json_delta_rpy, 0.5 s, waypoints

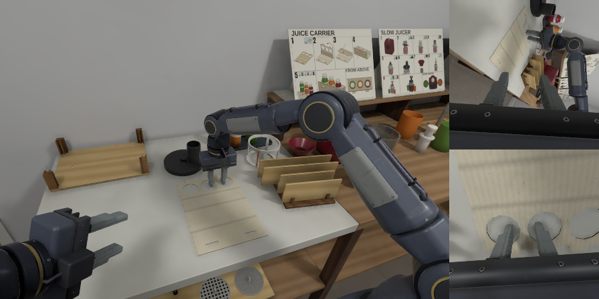R 623 -91 12, 0 0 -100, 22 98 0, 32. L 397 246 218, 44 -75 -50, 33 -38 86, 46. Base. Camera 91 246 569, 69 -46 -56, -53 -84 5

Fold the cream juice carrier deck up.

{"right": {"position": {"x": 0.4, "y": -0.7, "z": -2.6}, "rotation": {"roll": -0.1, "pitch": 0.0, "yaw": 0.0}, "grip": 0.00}, "left": {"position": {"x": 0.5, "y": 0.3, "z": -0.1}}, "base": {"forward": 0.1, "left": -0.1, "turn_left": 0.0}}
